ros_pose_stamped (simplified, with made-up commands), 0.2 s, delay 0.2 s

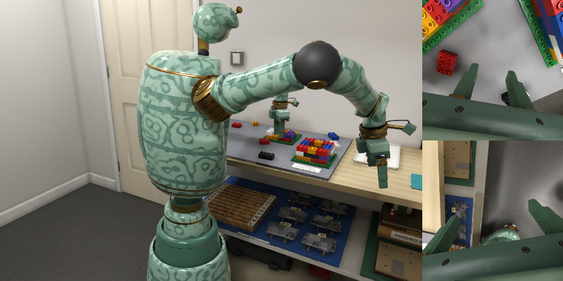R 519 -363 163, 26 -1 -97, -36 -93 -9, 110. L 450 210 92, 1 0 -100, 2 -100 0, 45. Base. Camera -95 -1096 571, 16 92 -35, 98 -18 -1
right_pose: {position: {x: 0.5189, y: -0.3626, z: 0.1631}, orientation: {x: -0.973, y: 0.189, z: -0.129, w: 0.022}}
right_gripper: {position: 0.1100}
left_pose: {position: {x: 0.4505, y: 0.2097, z: 0.0922}, orientation: {x: 1.000, y: 0.010, z: 0.006, w: 0.001}}
left_gripper: {position: 0.0454}
base: {forward: 0.0000, left: 0.0000, turn_left: 0.000}

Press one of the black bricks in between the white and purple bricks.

right_pose: {position: {x: 0.5188, y: -0.3624, z: 0.1633}, orientation: {x: -0.973, y: 0.189, z: -0.129, w: 0.022}}
left_pose: {position: {x: 0.3816, y: 0.1418, z: 0.0730}, orientation: {x: 0.968, y: -0.251, z: -0.002, w: 0.003}}
